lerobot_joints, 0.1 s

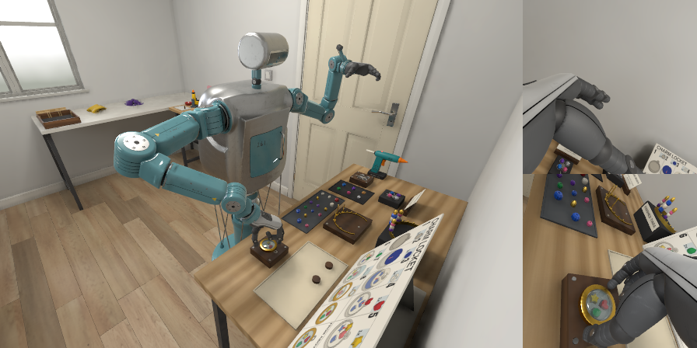R joints 105 78 -125 122 82 -29 -11, 401 -280 50, -1 -1 -100, 62 79 -1, 42, tips 15 7 124, 15 83 125, 6 44 74. L joints 18 61 62 132 99 -83 90, 354 347 497, 45 -86 -24, -89 -46 -2, 96, tips 15 12 123, 21 -106 124, 4 -106 125. Torso joints 280. Base. Camera 783 -726 636, -59 64 -49, 73 68 0
{"right_j1.pos": 104.8, "right_j2.pos": 78.4, "right_j3.pos": -125.3, "right_j4.pos": 121.8, "right_j5.pos": 81.7, "right_j6.pos": -28.6, "right_j7.pos": -10.6, "right_grip.pos": 43, "right_thumb_x.pos": 15.1, "right_thumb_y.pos": 6.6, "right_thumb_z.pos": 124.2, "right_index_x.pos": 15.1, "right_index_y.pos": 82.7, "right_index_z.pos": 125.3, "right_middle_x.pos": 6.3, "right_middle_y.pos": 43.6, "right_middle_z.pos": 74.0, "left_j1.pos": 17.9, "left_j2.pos": 61.2, "left_j3.pos": 61.7, "left_j4.pos": 131.8, "left_j5.pos": 99.4, "left_j6.pos": -82.9, "left_j7.pos": 90.1, "left_grip.pos": 100, "left_thumb_x.pos": 15.1, "left_thumb_y.pos": 11.9, "left_thumb_z.pos": 123.1, "left_index_x.pos": 21.2, "left_index_y.pos": -105.6, "left_index_z.pos": 124.3, "left_middle_x.pos": 4.1, "left_middle_y.pos": -106.1, "left_middle_z.pos": 125.3, "t1.pos": 280.1, "forward.pos": 0.0, "left.pos": 0.0, "turn_left.pos": 0.0}

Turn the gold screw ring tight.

{"right_j1.pos": 99.3, "right_j2.pos": 76.4, "right_j3.pos": -117.5, "right_j4.pos": 115.9, "right_j5.pos": 104.1, "right_j6.pos": -35.1, "right_j7.pos": -43.0, "right_grip.pos": 43, "right_thumb_x.pos": 15.1, "right_thumb_y.pos": 8.6, "right_thumb_z.pos": 124.2, "right_index_x.pos": 15.1, "right_index_y.pos": 84.8, "right_index_z.pos": 124.4, "right_middle_x.pos": 6.3, "right_middle_y.pos": 43.5, "right_middle_z.pos": 75.0, "left_j1.pos": 18.0, "left_j2.pos": 61.5, "left_j3.pos": 61.7, "left_j4.pos": 131.7, "left_j5.pos": 99.5, "left_j6.pos": -82.9, "left_j7.pos": 90.2, "left_grip.pos": 100, "left_thumb_x.pos": 15.1, "left_thumb_y.pos": 11.9, "left_thumb_z.pos": 123.1, "left_index_x.pos": 21.2, "left_index_y.pos": -105.6, "left_index_z.pos": 124.3, "left_middle_x.pos": 4.1, "left_middle_y.pos": -106.1, "left_middle_z.pos": 125.3, "t1.pos": 278.7, "forward.pos": 0.0, "left.pos": 0.0, "turn_left.pos": 0.0}
